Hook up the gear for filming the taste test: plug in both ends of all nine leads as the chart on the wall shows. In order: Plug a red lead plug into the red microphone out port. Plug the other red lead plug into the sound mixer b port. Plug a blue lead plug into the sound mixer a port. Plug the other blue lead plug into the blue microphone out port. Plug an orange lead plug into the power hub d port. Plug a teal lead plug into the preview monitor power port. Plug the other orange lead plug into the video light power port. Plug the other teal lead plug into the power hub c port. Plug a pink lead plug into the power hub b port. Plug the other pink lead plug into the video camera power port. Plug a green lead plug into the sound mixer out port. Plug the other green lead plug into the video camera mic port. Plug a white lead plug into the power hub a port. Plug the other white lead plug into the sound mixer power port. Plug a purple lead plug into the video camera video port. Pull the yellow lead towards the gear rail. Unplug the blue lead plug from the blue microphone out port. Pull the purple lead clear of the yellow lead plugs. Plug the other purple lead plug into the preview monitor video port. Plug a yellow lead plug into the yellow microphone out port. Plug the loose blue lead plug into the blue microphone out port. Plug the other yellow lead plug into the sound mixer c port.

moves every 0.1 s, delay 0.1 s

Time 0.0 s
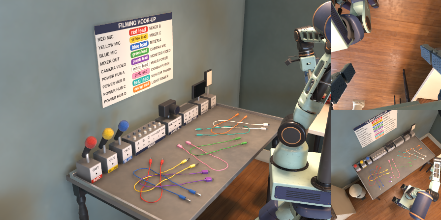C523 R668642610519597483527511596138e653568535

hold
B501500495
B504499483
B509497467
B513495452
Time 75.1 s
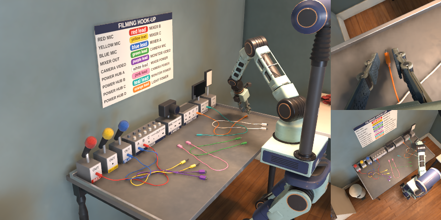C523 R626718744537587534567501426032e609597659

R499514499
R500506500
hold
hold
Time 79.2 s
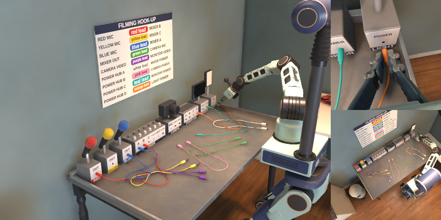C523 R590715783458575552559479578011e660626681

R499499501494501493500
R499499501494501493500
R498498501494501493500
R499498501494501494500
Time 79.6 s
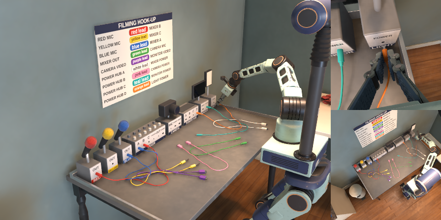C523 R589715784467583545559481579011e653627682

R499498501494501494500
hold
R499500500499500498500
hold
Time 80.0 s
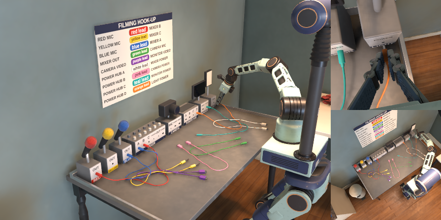C523 R588714784473588539558482579011e648628683

hold
hold
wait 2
R498499502
R497499503
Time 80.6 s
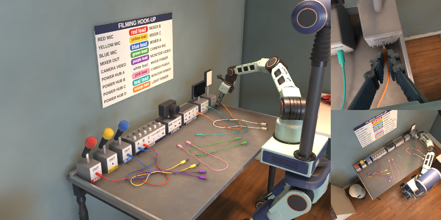C523 R588714785473588539558482579011e647629683

R496500503
R495500503
R495500503
R496500503
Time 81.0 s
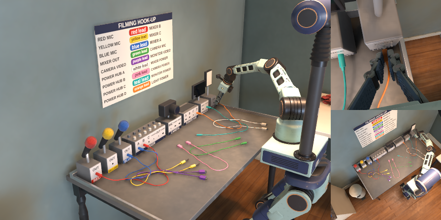C523 R587714786474588539558482579011e645630684

R494500504
R493500504500500501500
R492500505
R491500506
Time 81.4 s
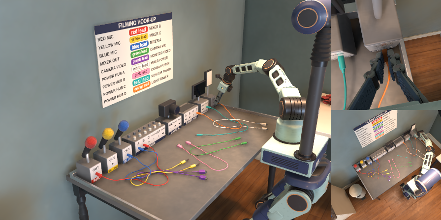C523 R586714787474589538558483579011e643632684

R490500507
R489500507
R489500507
R488499508
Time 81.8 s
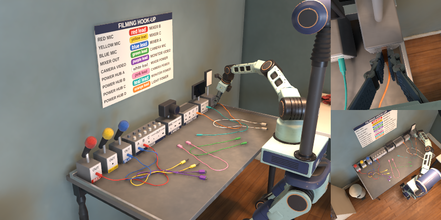C523 R585714787475589538558483579011e640634685

R490499506
R493499504
R495499503
R496499501
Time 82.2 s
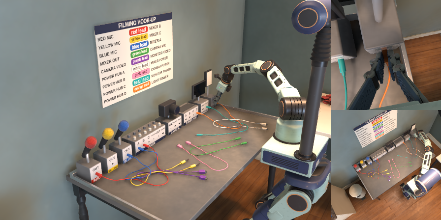C523 R585714787475589538559482579011e641633685

R498500500
R499500499
hold
hold
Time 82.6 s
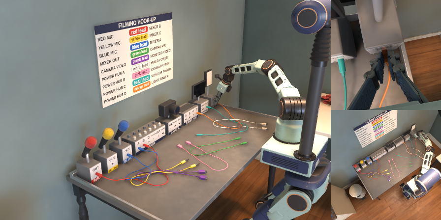C523 R585714787474588540559482579011e643632684

R499499499500500500521
hold
R500500500
hold
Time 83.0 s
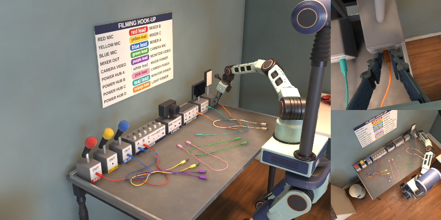C523 R585714787474588540559482579032e643632684

R501500500
R502494498
R503487495500499500500
R501480482499497501500
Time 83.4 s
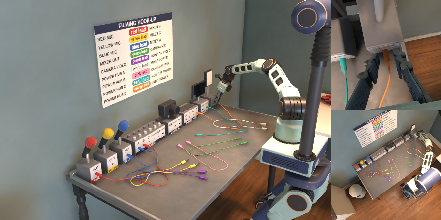C523 R586711786474588540558482579032e644629684

R495477467499495502500e524469489
R489481456499493502500
R484489449498491502500
R480496446497490502500
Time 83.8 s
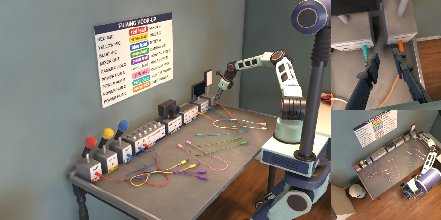C523 R581704768467588536551484585032e653615677

R479498446497490502500
R480499446497490502500e512484489
R479500445497489502500
R479501446497489502500
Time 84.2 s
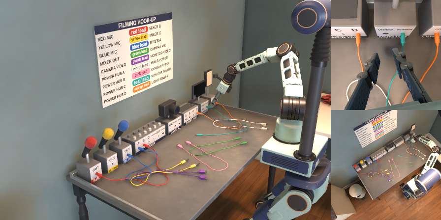C523 R572703745460588528538488592032e658606672

R478500446497490502500
R479501446497490502500
R479501446497489502500e503493495
R480502447496490501500e502496497
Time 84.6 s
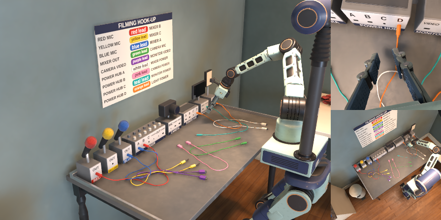C523 R563704722455587519524491597032e658600668

R479503446496490501500
R479505446497490502500
R479507447497490502500
R481512451497490501500
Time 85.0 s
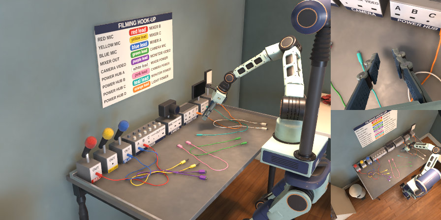C523 R554706699451587508510496599032e656597666

R483515457497492501500
R488515470498494501500
R494513484
R498509494
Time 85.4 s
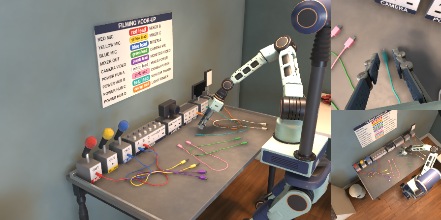C523 R548712685450586502501498600032e650598667

hold
hold
hold
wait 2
R499504500
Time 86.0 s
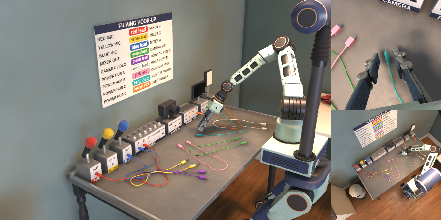C523 R548713685449586502501498600032e649598668

R498509500500501500500
R497517500
R498522500
R499520500
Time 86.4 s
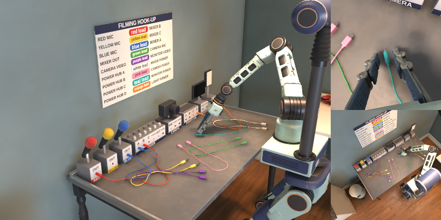C523 R547720685449586502501499600032e644600669

R500513500
R500506500
R500502501500500499500
hold
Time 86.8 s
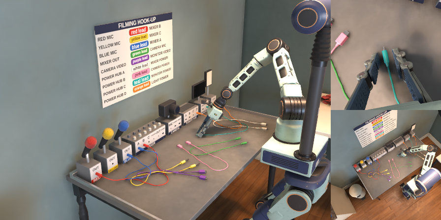C523 R547723685449586502502499600032e642601670

hold
R500501500500500500490
R500500501500500500490
R499500500500500500490
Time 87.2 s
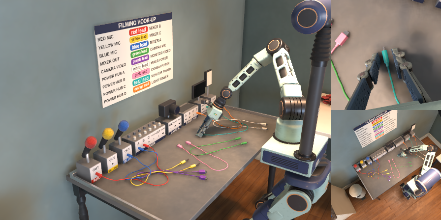C523 R547723685450586502502499600022e643601670

R499499500500500500479
hold
R500499500
R500493500
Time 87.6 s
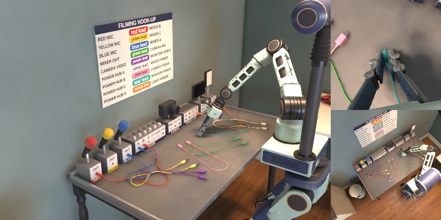C523 R547723685450586502502499600011e643601670

R500483502500501500500e512496497
R502470510500504500500
R503461519500507500500
R504465531500512500500
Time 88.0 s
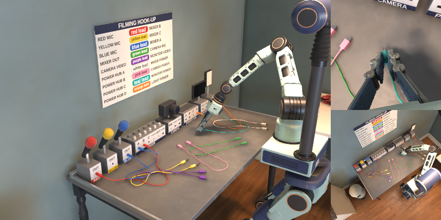C523 R548711689450587505507499600011e649597667

R505475543500517500500
R505487550500520501500
R505496551500521501500
R506503552500522500500
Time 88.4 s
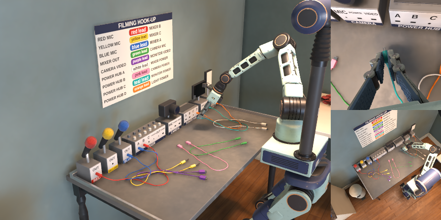C523 R550704709452586518535500594011e647594664

R505508550501521499500
R501516546502518500500
R497523539501514500500
R494521528501509500500
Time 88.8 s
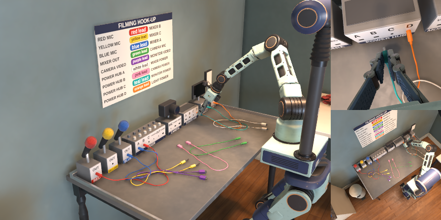C523 R551710729459586529558500581011e635597667

R492513515
R494506505
R497502501
hold
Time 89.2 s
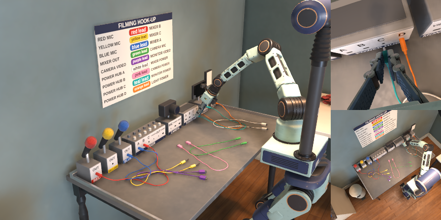C523 R548714733460586531561500580011e631600669

hold
hold
R499500502
R497500503500501499500
R496500503
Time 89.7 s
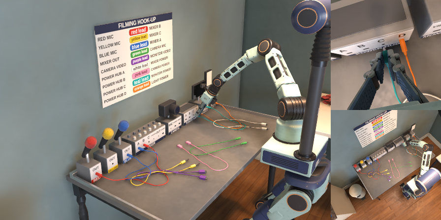C523 R548714734460586531561499579011e630601669

R495500503
R496500503e501504503
R496500503
R495499504
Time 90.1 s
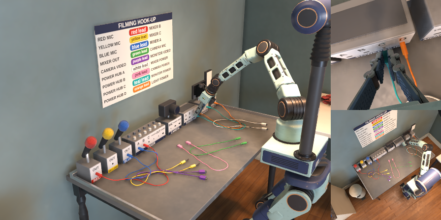C523 R546714735461587531561499579011e630602670

R494499504501500501500
R493499505
R492499506
R491499507
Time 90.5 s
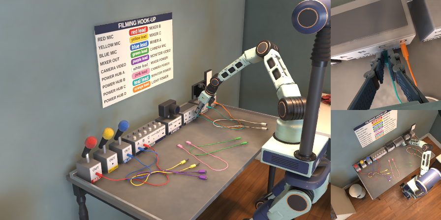C523 R546714735461587531561499579011e629603671

R490499507
R491499507
R490498507
R492498506
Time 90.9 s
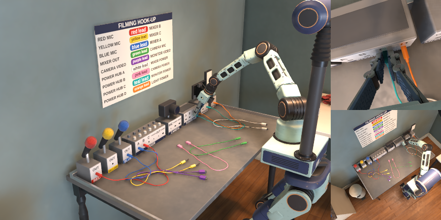C523 R545714736462587531561499579011e628604671

R494499505
R496499503
R498499502
R499499500
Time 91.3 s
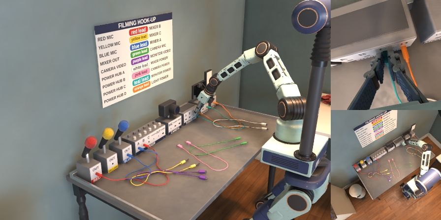C523 R545714736461587531561499579011e628603671

R500499500
R500499500
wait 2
R500499500500500500523
hold
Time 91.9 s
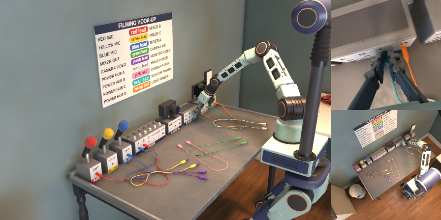C523 R545714736461586532561499579011e628603670

hold
hold
hold
hold
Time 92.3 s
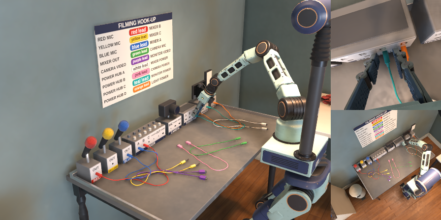C523 R545713736460586532561499579034e629603670

R501498499
R502492497
R503484489500501500500
R501478473501502502500
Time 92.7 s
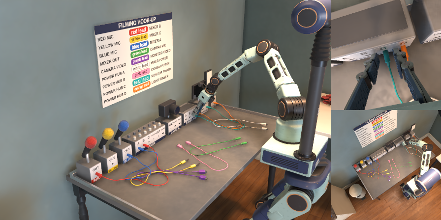C523 R546710734461586532562499579034e630599668

R497478463503503503500
R495488464503504503500
R493497468503503503500
R493501470502503503500
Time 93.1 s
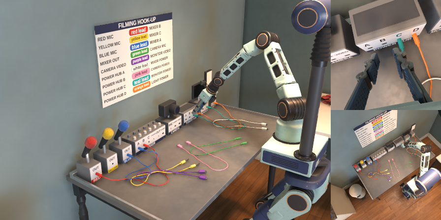C523 R544705719458582538565499576034e620585652

R493499469502503502500
R493499467502503502500
R491499465503503502500
R491499465503504501500e469493456
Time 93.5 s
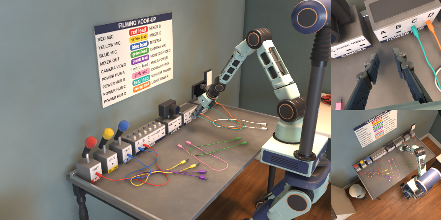C523 R540704704456579542569500573034e604580633

R489499457501505500500e477494456
R488501447499506499500e479495450
R484502439497506497500
R483504439495506495500
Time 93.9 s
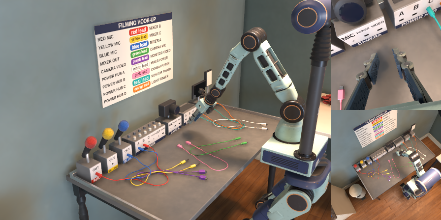C523 R535705682460580545574500567034e595577612

R484510443494505494500
R485515448495505495500
R490517463497504497500
R494517479
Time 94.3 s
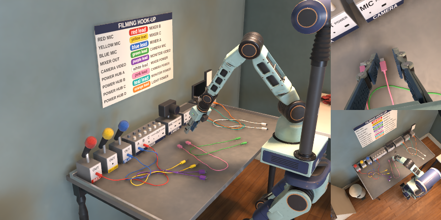C523 R529710661469585541579499561034e587581593

R498512493499500499500
hold
hold
hold
